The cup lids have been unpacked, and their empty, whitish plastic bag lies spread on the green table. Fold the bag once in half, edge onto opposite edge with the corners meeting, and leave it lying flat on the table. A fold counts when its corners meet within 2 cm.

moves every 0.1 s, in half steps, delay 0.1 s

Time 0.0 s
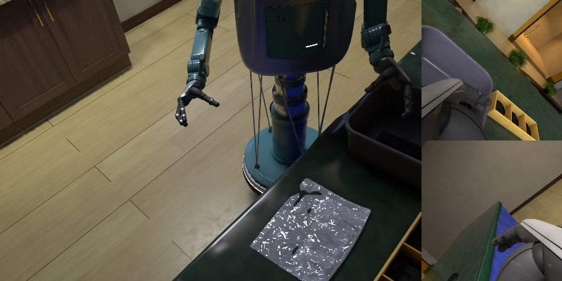C546 R461697471551511415414504449096t515488623i521606624m504606625e468680594 L592679443446515417421457544096t515512623i521394624m504394625e618698553

hold
Rm500498500
Ri498500500m500481499
Ri496500500m500456485
Ri495500500m501444462
Ri496500500m502457456
Rm502480467
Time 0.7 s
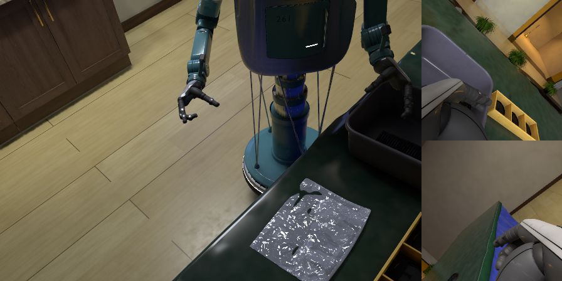C546 R461697471551511415414504449081t515488623i518606624m504563611e468680594 L592679443446515417421457544096t515512623i521394624m504394625e618698553

hold
Rm501498493
Rm500500495
R514498486504494508500
R534498463510486520500
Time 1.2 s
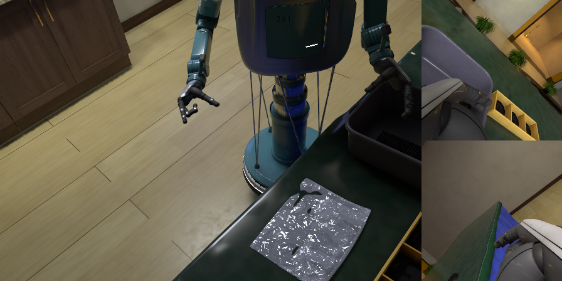C546 R461697471551511415414504449071t515488623i516605624m506543576e468680594 L592679443446515417421457544096t515512623i521394624m504394625e618698553

R548496447513482528500
R550498441515480529500
R552498442515480529500
R552500442515480531500
R553502440515480531500
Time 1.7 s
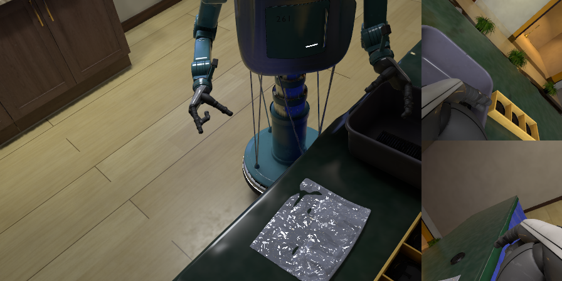C546 R474698457559535427425491435072t515488623i516605624m506544574e465687582 L592679443446515417421457544096t515512623i521394624m504394625e618698553

R553502440517478531500
R554502443517478531500
R554504443515480531500
R555506441515480531500
R555508441515480529500
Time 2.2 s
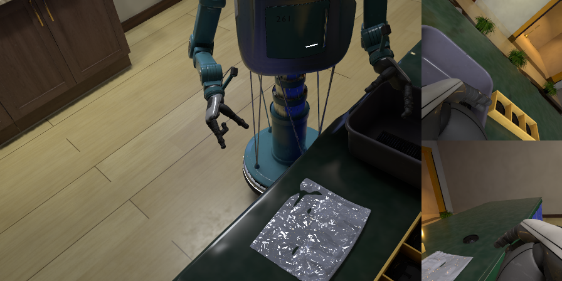C546 R488700442557560444442482421072t515488623i516605624m506544574e460695560 L592679443446515417421457544096t515512623i521394624m504394625e618698553

R555508441515478529500e487500392
R557508442515478531500e493494389
R555510441515480531500
R557512442515480531500
R557512442515480529500
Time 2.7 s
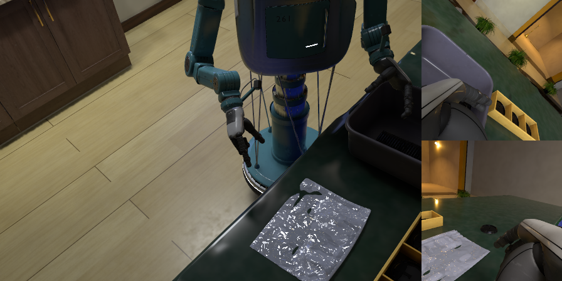C546 R502703428546581464463480409072t515488623i516605624m506544574e458695533 L592679443446515417421457543096t515512623i521394624m504394625e618698553

R557514440515480529500
R557520440515480531500
R559530442515478531500
R559540442515478529500e545460414
R559548442515480529500e541450413
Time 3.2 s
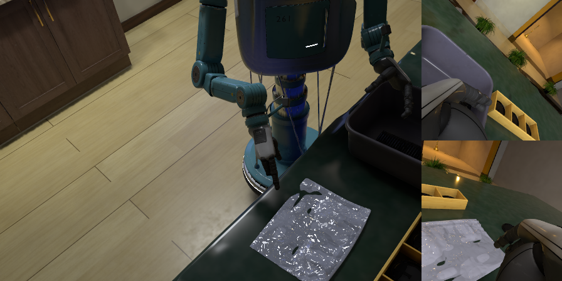C546 R515709414529594481483485402072t515488623i516605624m506544574e468689507 L592679443446515417421457543096t515512623i521394624m504394625e618698553

R556552443513482528500e551446421
R553556447512482527500
R551556452511482523500
R547552457512484521500
R532536471507490515500
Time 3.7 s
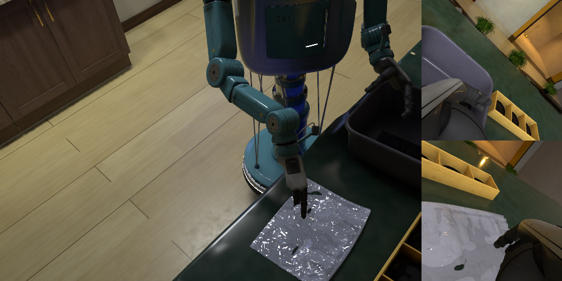C546 R528722401507600497503497400072t515488623i516605624m506544574e484675488 L592679443446515417421457543096t515512623i521394624m504394625e618698553

hold
R503504499
hold
hold
R502502501
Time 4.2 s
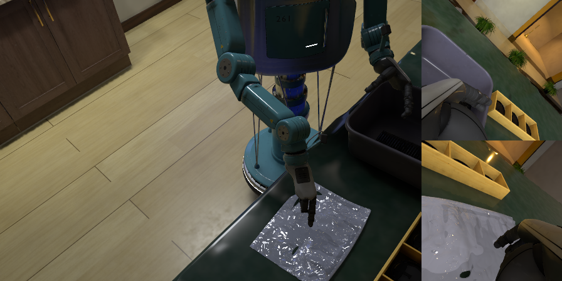C546 R532727397500600500508500400072t515488623i516605624m506544574e493669483 L592679443446515417421457544096t515512623i521394624m504394625e618698553

R500506500e495496496
R500510500
R498512499
R500512500
R499512502
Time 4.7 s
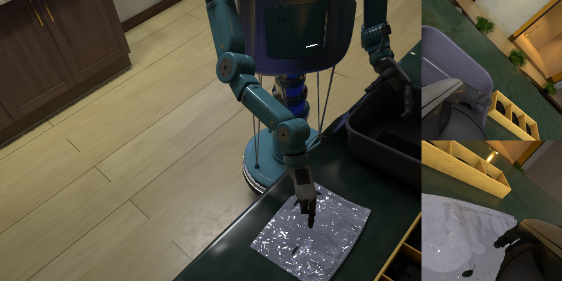C546 R532729397500600500507500400072t515488623i516605624m506544574e492668483 L592679443446515417421457544096t515512623i521394624m504394625e618698553

R500512500
R500514500
R502512501e501494496
R502512501
R500512500
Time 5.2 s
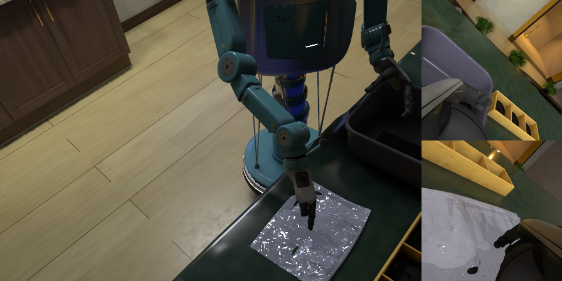C546 R532732397500600500507500400072t515488623i516605624m506544574e493668483 L592679443446515417421457544096t515512623i521394624m504394625e618698553

R500512500
R500512500
R500512500
R500500500
hold
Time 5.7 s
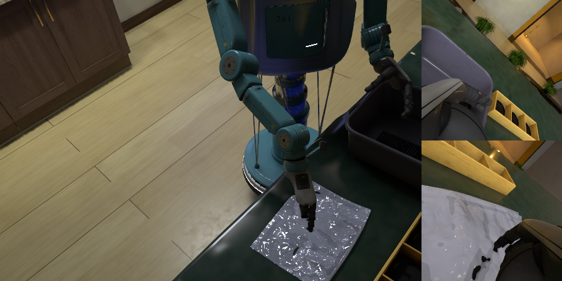C546 R532734397500600500508500400073t514487623i515605624m506544574e495667482 L592679443446515417421457544096t515512623i521394624m504394625e618698553

hold
hold
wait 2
R498502499
R499502502500496500500
R499502508500486500500e477504500
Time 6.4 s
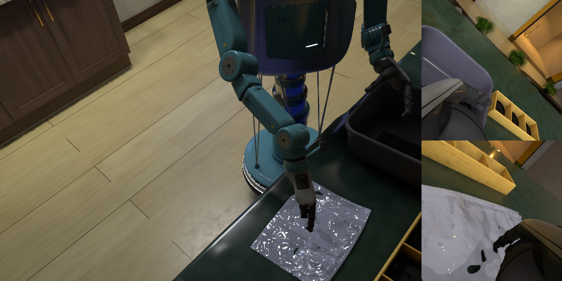C546 R532734397500600500508500400072t515487623i515606624m506544574e495667482 L592679443446515417421457544096t515512623i521394624m504394625e618698553

R501502515500476500500e463510502
R502502518500470500500t500501500
R502502518500468500500
R502502518500468500500
R502504518501468498500
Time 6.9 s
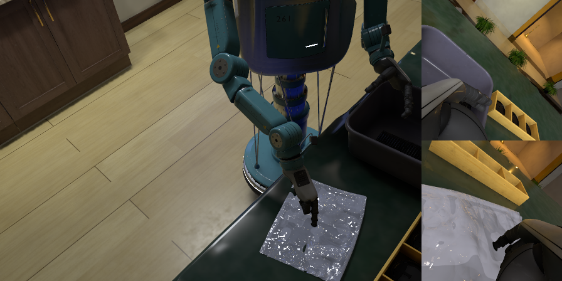C546 R532734401499600500530500405071t516488623i515606624m506544574e487669483 L592679443446515417421457544096t515512623i521394624m504394625e618698553

R503502516501468498500
R503502516500468500500
R502502513500468500500
R502502513500468500500
R504502514500468500500
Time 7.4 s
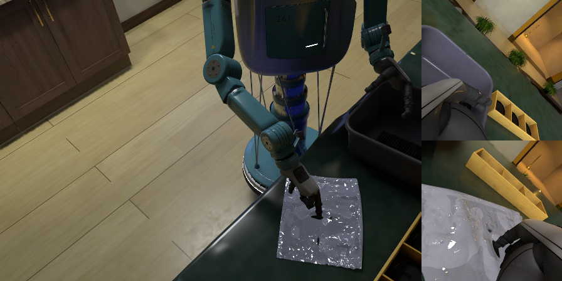C546 R533734405500600500556500417072t516488623i515606624m506544574e482670484 L592679443446515417421457544096t515512623i521394624m504394625e618698553

R504502514500468500500
R501502515501468498500
R501502515501468498500t500500499
R502502513500468500500
R504502514500468500500
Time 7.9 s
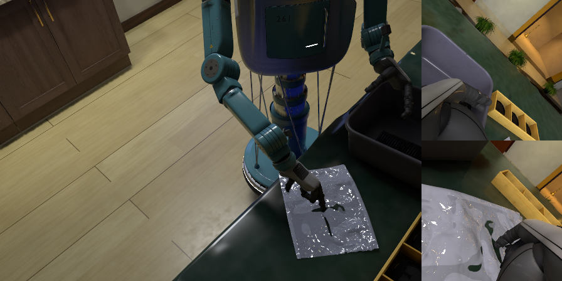C546 R534734408500600500577500436071t516489623i515606624m506544574e481669483 L592679443446515417421457544096t515512623i521394624m504394625e618698553

R503502516500468500500t499501500
R502502518500468500500t499502500
R500502517500468500500t500504501
R500502517502470501500
R500502517502470501500
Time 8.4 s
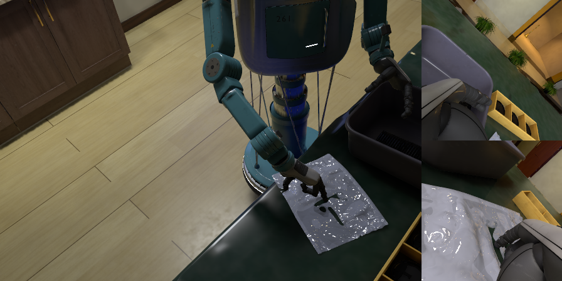C546 R534734413500600499592500461069t515491622i515606623m506544574e482668482 L592679443446515417421457544096t515512623i521394624m504394625e618698553

R502502520500468500500
R500502523500468500500
R498502525502468501500t501500500
R498502525502468501500
R498502525501470498500t502500500
